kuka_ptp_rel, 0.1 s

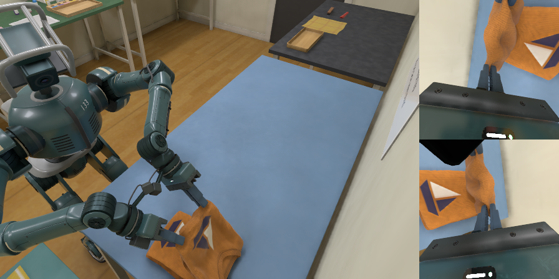R joints 93 33 -75 77 -99 60 -58, 669 -108 993, 61 42 -67, 72 6 69, 6. L joints 119 5 -114 68 -97 64 160, 656 12 995, 69 5 -72, -72 -3 -70, 4. Torso joints 249. Base. Camera 906 -312 1643, -40 59 -70, 82 57 0

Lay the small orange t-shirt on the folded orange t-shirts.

R: PTP_REL {A1 -0.45, A2 0.56, A3 -0.01, A4 0.89, A5 0.61, A6 0.46, A7 0.23}
R: GRIP(7.2)
L: PTP_REL {A1 -0.05, A2 0.07, A3 -0.19, A4 0.39, A5 1.16, A6 0.16, A7 -0.11}
L: GRIP(1.1)
SET_torso({t1 1.5})
